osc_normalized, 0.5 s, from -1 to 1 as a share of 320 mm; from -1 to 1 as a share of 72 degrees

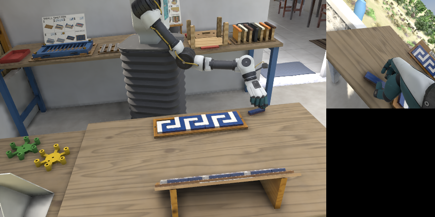R 587 -291 854, 0 0 -100, 58 -81 0, 16, tips 17 25 106, 17 69 107, 7 44 74, -10 40 66, -22 39 59. Base. Camera 481 -1437 1536, -27 81 -52, 96 27 -8

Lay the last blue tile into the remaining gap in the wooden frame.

[-0.002, -0.002, -0.030, -0.005, -0.004, 0.001, 0.66, 0.000, 0.000, 0.000, 0.000, 0.000, 0.000, 0.000, 0.000, 0.000, 0.000, 0.000, 0.000, 0.000, 0.000, 0.000, 0.000, 0.000, 0.000]
